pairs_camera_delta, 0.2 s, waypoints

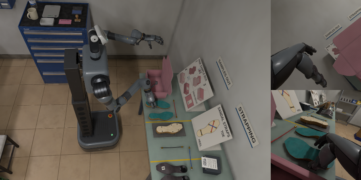R 168 113 1781, 30 48 82, 9 85 -53, 64, tips 17 7 124, 27 87 125, 6 88 125, -13 40 66. L 193 -408 1821, 57 52 64, -82 26 52, 96, tips 17 13 122, 29 -106 123, 6 -107 125, -18 -107 121. Base. Camera 1543, 9 -57 -82

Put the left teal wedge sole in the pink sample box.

R: position x=+3 y=+7 z=+11 rotation rx=-0.4 ry=-0.8 rz=+0.5 grip=-17 thumb thumb_x=+0 thumb_y=+10 thumb_z=+0 index index_x=-1 index_y=-11 index_z=+0 middle middle_x=+0 middle_y=-12 middle_z=+0 ring ring_x=+0 ring_y=-1 ring_z=+0 | L: position x=+0 y=+0 z=+0 thumb thumb_x=+0 thumb_y=+0 thumb_z=+0 | base forward=+0 left=+0 turn_left=+0.0
